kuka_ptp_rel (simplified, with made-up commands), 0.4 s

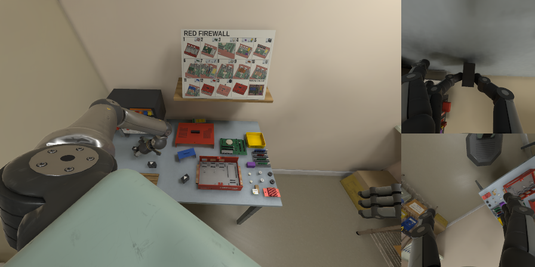R joints 152 53 -125 132 -81 37 70, 384 -271 1329, 0 0 -100, 0 100 0, 126, tips 0 -75 145, 23 74 147, 0 74 147, -23 74 147. L joints 57 57 -109 74 -79 -44 142, 323 651 899, -23 75 -63, -95 -30 -1, 15, tips 0 17 145, 23 -78 145, 0 -15 146, -23 -78 145. Torso joints 933. Base. Camera 118 44 1656, 53 36 -76, 56 -83 0

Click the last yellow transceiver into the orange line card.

R: PTP_REL {A1 0.00, A2 0.01, A3 0.01, A4 0.07, A5 0.02, A6 -0.02, A7 0.07}
L: PTP_REL {A1 0.09, A2 -2.20, A3 -2.75, A4 -2.18, A5 1.53, A6 0.70, A7 0.47}
L: GRIP(0.4)
